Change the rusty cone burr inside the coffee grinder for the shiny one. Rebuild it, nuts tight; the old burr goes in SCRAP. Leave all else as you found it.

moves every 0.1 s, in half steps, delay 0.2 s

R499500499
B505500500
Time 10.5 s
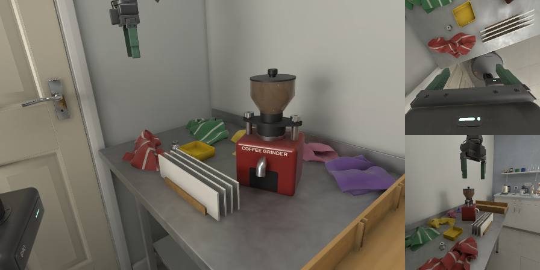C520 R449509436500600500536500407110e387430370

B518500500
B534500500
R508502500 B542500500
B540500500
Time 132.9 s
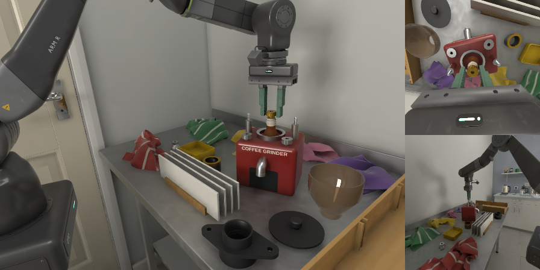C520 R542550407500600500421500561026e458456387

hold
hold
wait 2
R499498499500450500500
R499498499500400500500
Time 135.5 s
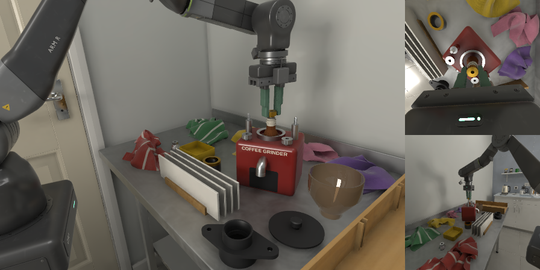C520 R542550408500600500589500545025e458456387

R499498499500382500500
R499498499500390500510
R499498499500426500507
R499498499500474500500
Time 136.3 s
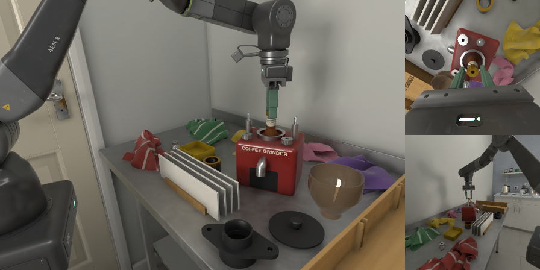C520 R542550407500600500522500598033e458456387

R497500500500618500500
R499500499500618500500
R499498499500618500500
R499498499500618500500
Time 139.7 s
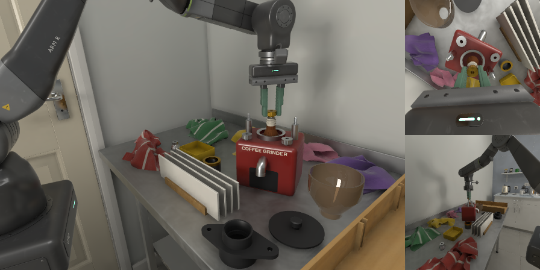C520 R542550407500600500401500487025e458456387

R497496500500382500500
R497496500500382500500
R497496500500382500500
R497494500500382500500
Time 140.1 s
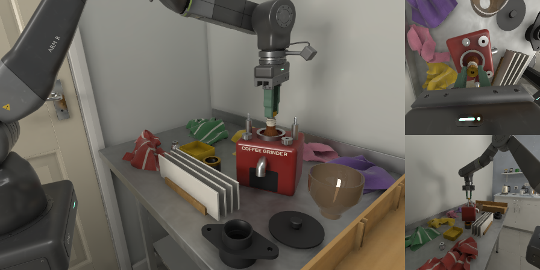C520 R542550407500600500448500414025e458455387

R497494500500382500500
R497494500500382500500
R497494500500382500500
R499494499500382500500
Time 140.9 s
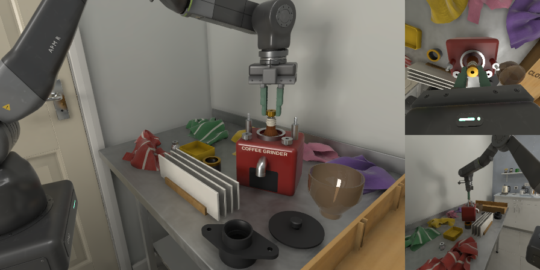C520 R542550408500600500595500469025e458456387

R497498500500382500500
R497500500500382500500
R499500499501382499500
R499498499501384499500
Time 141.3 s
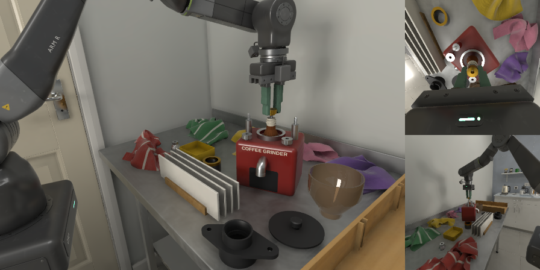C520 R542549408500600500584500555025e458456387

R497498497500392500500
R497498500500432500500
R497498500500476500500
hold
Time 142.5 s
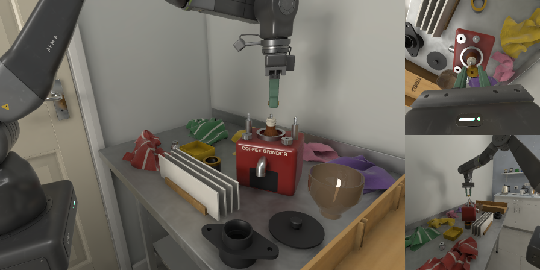C520 R543544408500600500522500598025e458455387

R521498505500602500500
R521498502501602499500
R523496504501604499500
R523496504500604500500
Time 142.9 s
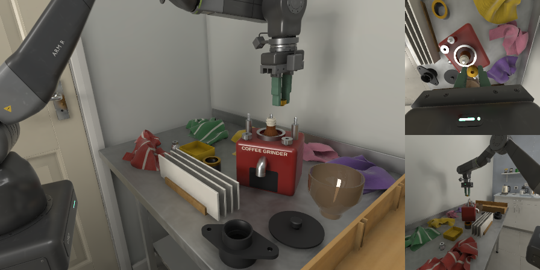C520 R549543409500600500587501550025e462459388

R523498504500602500500
R521504502500602500500
R518514502500598500500
R515542502500578500500
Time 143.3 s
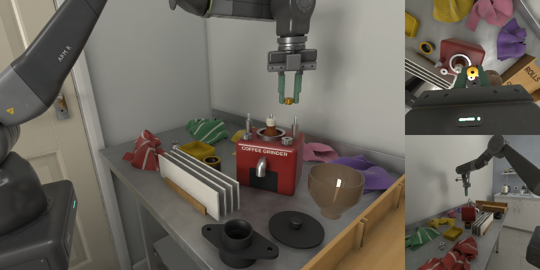C520 R554543410500600500597500474025e466463389

R511570500501554499500
R506578500501530499500
R500568500
R497548500
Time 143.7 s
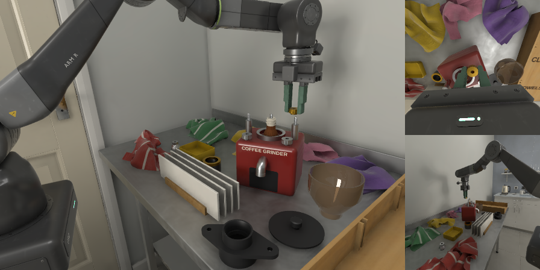C520 R558553410500600500566500425025e471469390

R497526500
R497510500
hold
hold
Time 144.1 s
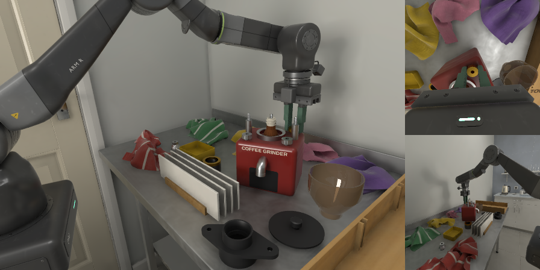C520 R558564410500600500562500422025e473473391

R499500499499500501510
hold
hold
hold
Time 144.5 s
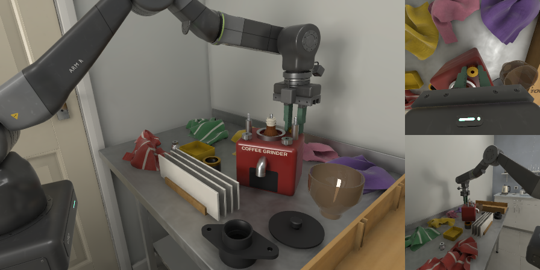C520 R558564410500600500562500422025e473473391

hold
hold
R497486500
R497466500
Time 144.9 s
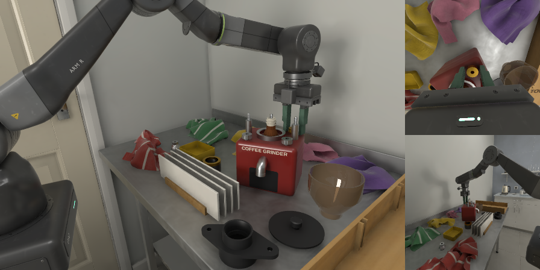C520 R558564410500600500562500422035e473473391

R496442498
R494420497500496500500
R487410498501484499500
R475416496500468500500
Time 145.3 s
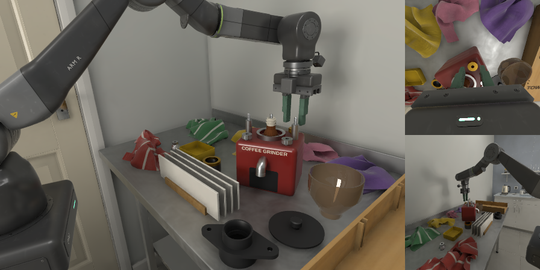C520 R558555410500600500562500422035e472471391

R459436491500446500500
R447468490500426500500
R441498489500422500500
R448524491500430500500
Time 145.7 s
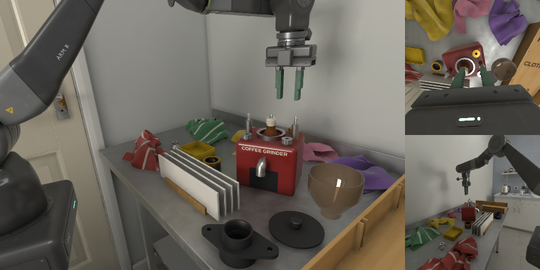C520 R551540409500600500584500446035e464462388

R463540493500450500500
R480544496499476501500
R492532500499492501500
R497514500500498500500
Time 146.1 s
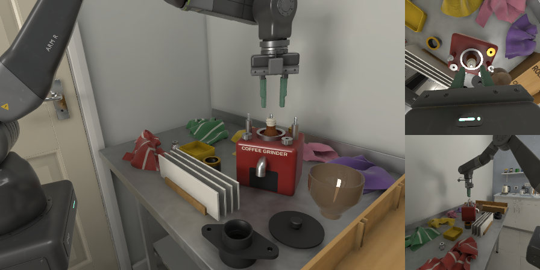C520 R542546407500600500599500487035e457455386

R499502499
hold
hold
R499512499
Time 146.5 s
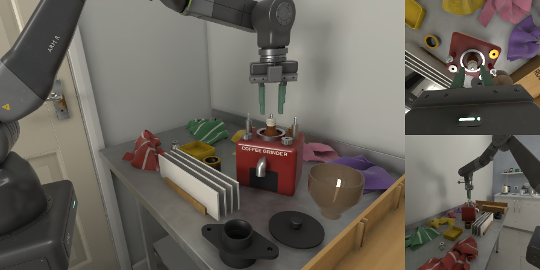C520 R542549407500600500599500489035e458455387

R499526499
R497532500
R497528500
R497516500
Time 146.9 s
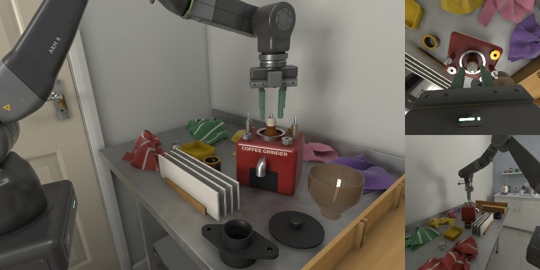C520 R542553407500600500599500489035e459456387

hold
R499498499
R499498499500500500482
hold
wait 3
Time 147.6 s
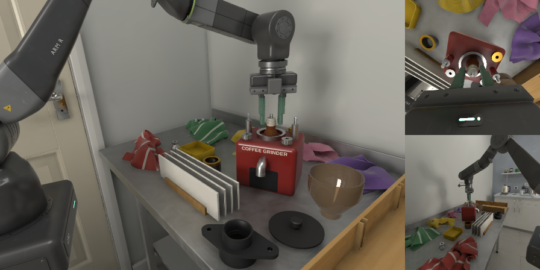C520 R542556407500600500599500489035e460457388

hold
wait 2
R499480499
R499462499
R497452500
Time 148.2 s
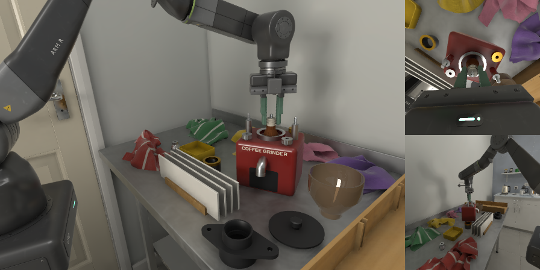C520 R542556407500600500599500489025e460457388

R496452501
R492454512
R488462528
R478488550
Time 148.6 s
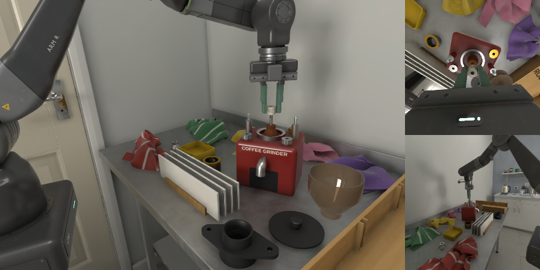C520 R541547408500600500599500489025e457455387

R471518565
R474552557
R483572538
R491578517
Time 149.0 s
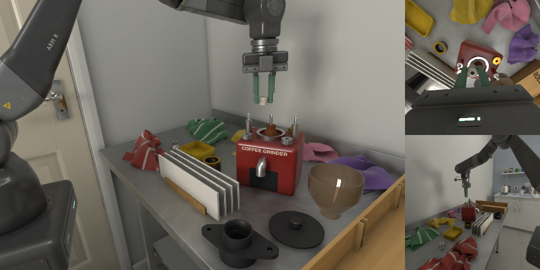C520 R537545418500600500599500489025e455454391

R496568504
R499546499
R499524499
R499508499
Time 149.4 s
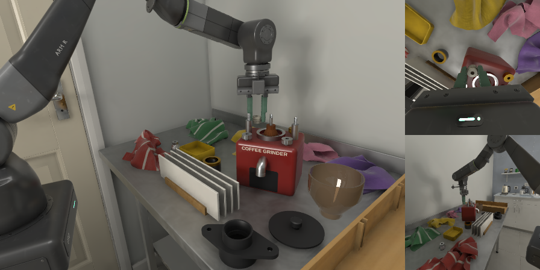C520 R535561423500600500599500489025e458459396

R499502499
hold
hold
R499498499500500500511
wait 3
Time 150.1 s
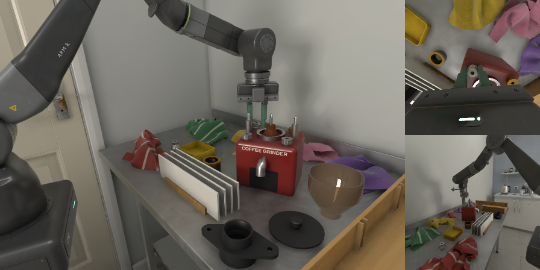C520 R535564423500600500599500489025e459460396

hold
hold
R499486499
R499464499
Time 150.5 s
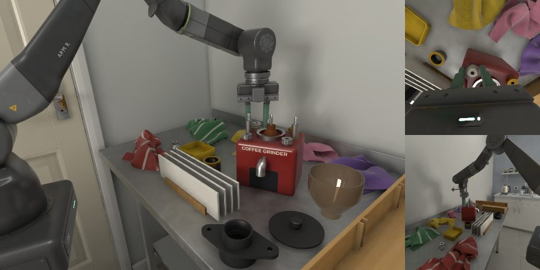C520 R535564423500600500599500489036e459460396

R499436496
R499412496500502500500
R503408483500512500497
R513422464500526500500
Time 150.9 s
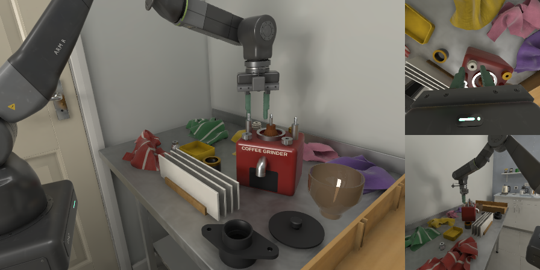C520 R535557423500600500599500489036e456458395

R520454446500538500500
R525488436500546500500
R522520444500540500500
R513546464500524500500
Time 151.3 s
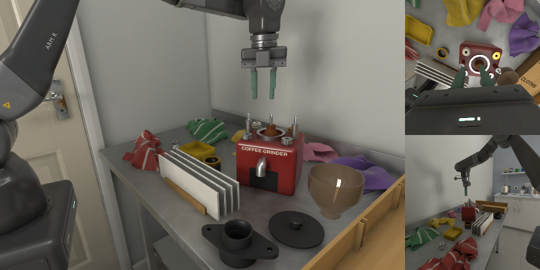C520 R539540414500600500594500467033e454453389

R503558483500512500500
R500552494
R497536500
hold
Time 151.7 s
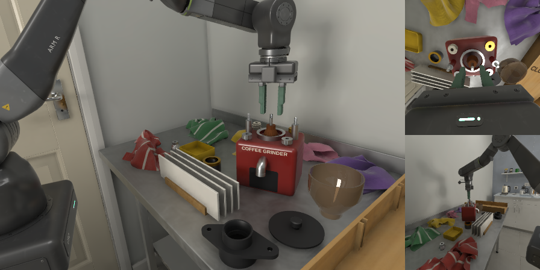C520 R542551407500600500587500452033e458455387

R497502500
hold
hold
R499508499
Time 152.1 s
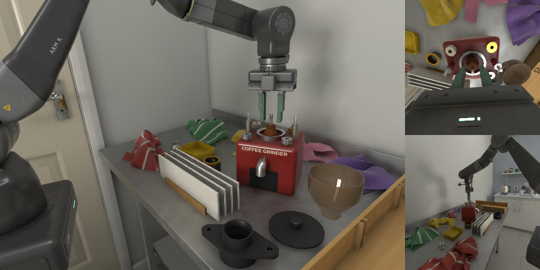C520 R542554407500600500588500452033e459457387

R499518499
R500522500
R499520501
R497512500
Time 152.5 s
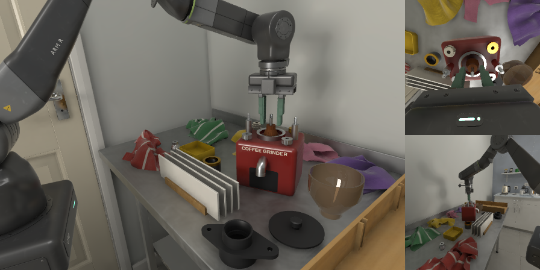C520 R542557407500600500588500452033e460457388

hold
hold
R499498499500500500480
hold
hold
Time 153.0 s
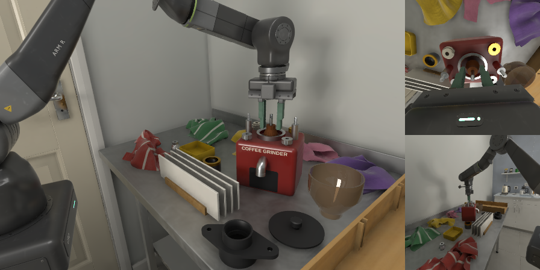C520 R542559407500600500588500452033e461459388

hold
hold
hold
R497480500
R497460500
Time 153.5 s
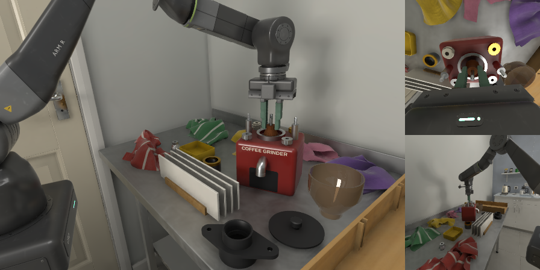C520 R542559407500600500588500452023e461459388

R499450499
R499448499
R499448499
R497446500
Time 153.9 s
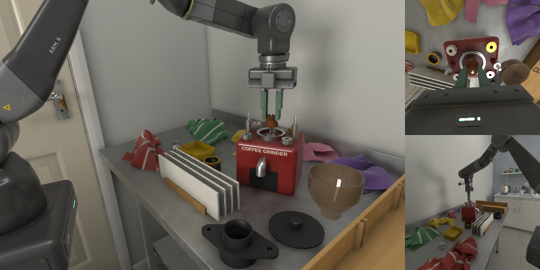C520 R542551407500600500588500452023e459456387

R494438503
R490432510
R474450522
R460476537
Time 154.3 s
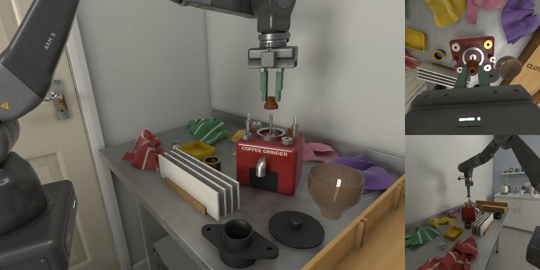C520 R541538408500600500588500452023e456453386

R446508550
R438536557
R436550560
R436552560
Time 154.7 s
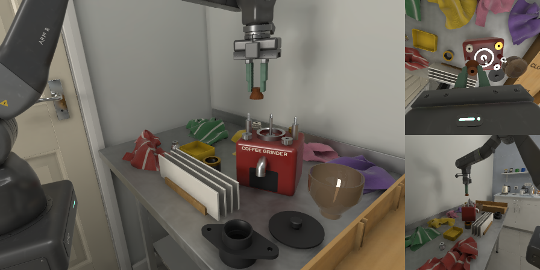C520 R532536417500600500588500452023e449449388

R434552558
R434552558
R436552560
R436552560
